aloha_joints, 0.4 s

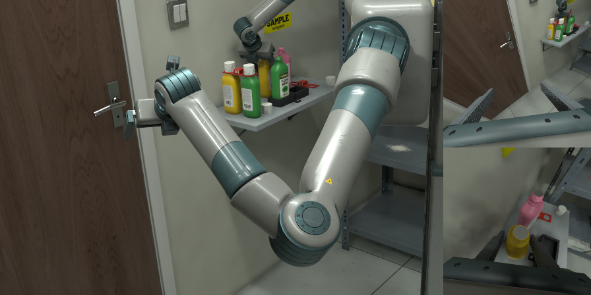R joints -53 118 20 95 -106 78 135, 496 -714 90, -15 -60 -78, -97 24 0, 70. L joints 20 59 5 125 -86 75 -23, 542 310 240, 48 -66 -58, -84 -52 -11, 128. Torso joints 726. Base. Camera 53 1425 682, 27 -88 -38, -96 -26 -9
[0.351, 1.037, 0.089, 2.180, -1.499, 1.308, -0.398, 1.00, -0.919, 2.064, 0.347, 1.664, -1.849, 1.365, 2.363, 0.54, 0.726, 0.000, 0.000, 0.000]

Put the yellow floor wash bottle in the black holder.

[0.351, 1.036, 0.089, 2.180, -1.499, 1.308, -0.398, 1.00, -0.921, 2.066, 0.347, 1.661, -1.847, 1.364, 2.360, 0.28, 0.726, 0.000, 0.000, 0.000]
